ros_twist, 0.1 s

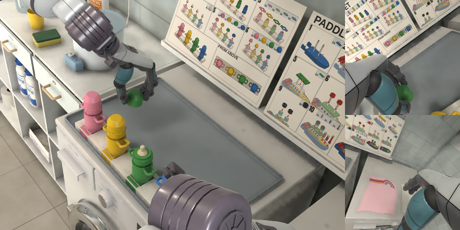R 770 -378 304, 1 0 -100, 100 0 1, 119, tips 21 -14 152, 30 130 154, 6 130 154. L 718 262 155, -3 -2 -100, -94 -35 4, 35, tips 21 -30 153, 34 -85 155, 9 -86 154. Camera 531 -653 912, 23 71 -66, 96 -26 6

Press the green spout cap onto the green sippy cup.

right_twist: {linear: {x: 0.000, y: 0.000, z: 0.000}, angular: {x: 0.00, y: 0.00, z: 0.00}}
right_gripper: {position: 0.119}
right_thumb: {thumb_x: 0.000, thumb_y: 0.000, thumb_z: 0.000}
right_index: {index_x: 0.000, index_y: 0.000, index_z: 0.000}
right_middle: {middle_x: 0.000, middle_y: 0.000, middle_z: 0.000}
left_twist: {linear: {x: -0.014, y: -0.211, z: 0.073}, angular: {x: -0.02, y: 0.03, z: -0.29}}
left_gripper: {position: 0.020}
left_thumb: {thumb_x: -0.002, thumb_y: 0.021, thumb_z: 0.010}
left_index: {index_x: 0.000, index_y: 0.000, index_z: 0.000}
left_middle: {middle_x: 0.000, middle_y: 0.000, middle_z: 0.000}
